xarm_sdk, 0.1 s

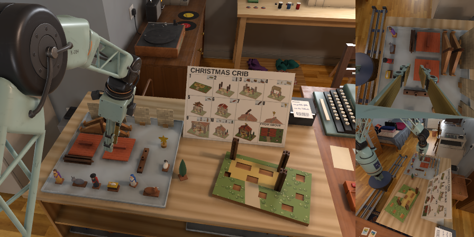R 868 95 111, -6 27 -96, 100 -5 -7, 33. Base. Camera 185 -286 888, 73 13 -67, 16 -99 -2
arm.set_servo_cartesian([867.8, 95.1, 111.2, -175.8, -15.5, 86.2])
arm.set_gripper_position(161)
base.move(0.0, 0.0, 0.0)

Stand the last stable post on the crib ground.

arm.set_servo_cartesian([856.8, 118.4, 106.0, -176.6, -26.3, 86.9])
base.move(0.0, -0.1, 0.0)
